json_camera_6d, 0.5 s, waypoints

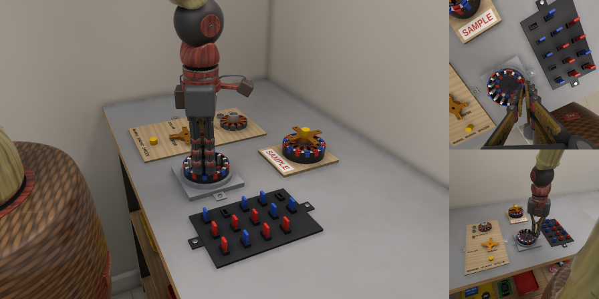R -41 29 748, 0 86 51, -3 51 -86, 4. Camera 471, -1 -86 -51
{"arm": {"position": [-0.041, 0.029, 0.748], "rotation": [1.000, 0.011, -0.026, -0.028, 0.508, -0.861], "gripper": 0.004}}

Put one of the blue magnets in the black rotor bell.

{"arm": {"position": [-0.041, 0.034, 0.751], "rotation": [1.000, 0.012, -0.026, -0.028, 0.508, -0.861], "gripper": 0.019}}
